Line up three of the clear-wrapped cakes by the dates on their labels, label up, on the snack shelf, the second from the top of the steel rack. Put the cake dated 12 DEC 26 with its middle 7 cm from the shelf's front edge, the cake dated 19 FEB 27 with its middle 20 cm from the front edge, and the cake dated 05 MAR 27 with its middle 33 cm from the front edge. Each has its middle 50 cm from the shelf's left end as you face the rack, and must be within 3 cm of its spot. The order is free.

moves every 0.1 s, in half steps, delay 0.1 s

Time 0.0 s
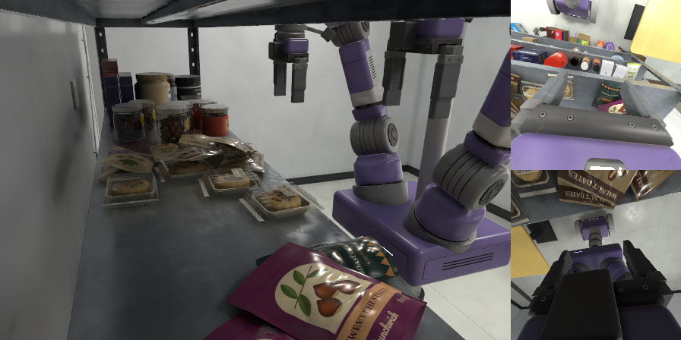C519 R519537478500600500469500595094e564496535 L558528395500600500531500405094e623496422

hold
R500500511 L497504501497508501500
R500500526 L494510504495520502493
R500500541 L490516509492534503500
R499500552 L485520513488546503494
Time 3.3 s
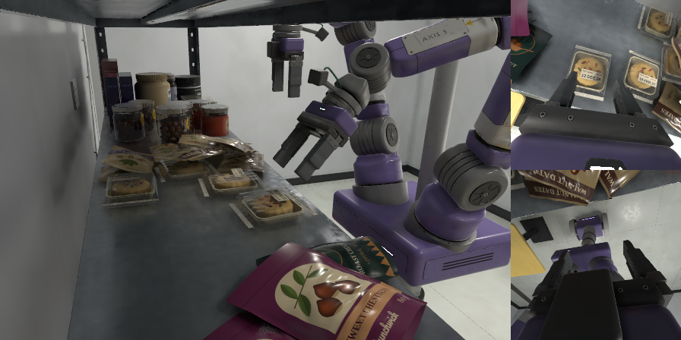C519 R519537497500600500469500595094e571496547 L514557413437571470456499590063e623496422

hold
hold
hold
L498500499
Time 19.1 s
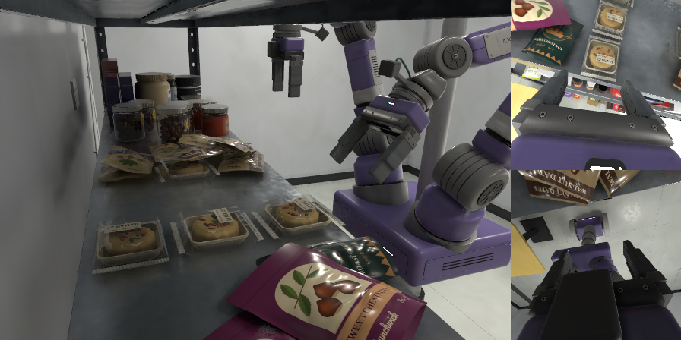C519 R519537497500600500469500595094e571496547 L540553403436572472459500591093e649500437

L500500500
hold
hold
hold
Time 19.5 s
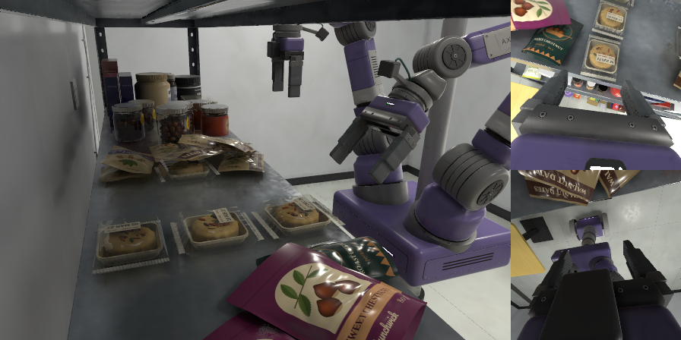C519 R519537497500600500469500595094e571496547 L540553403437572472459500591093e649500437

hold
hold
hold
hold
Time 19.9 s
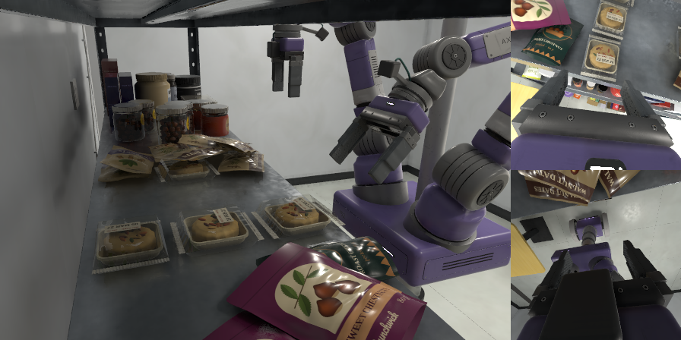C519 R519537497500600500469500595094e571496547 L540553403437572472459500591093e649500437

hold
hold
hold
hold
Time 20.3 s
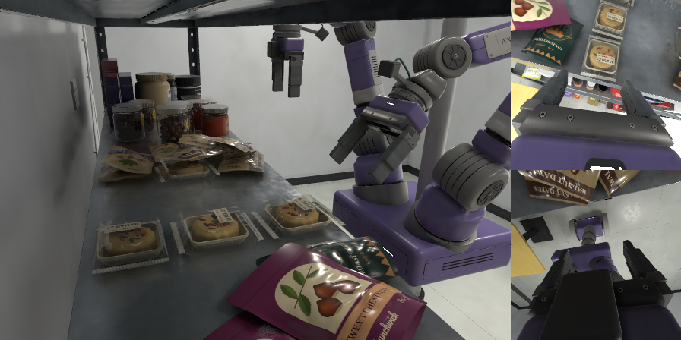C519 R519537497500600500469500595094e571496547 L540553403437572472459500591093e649500437

done
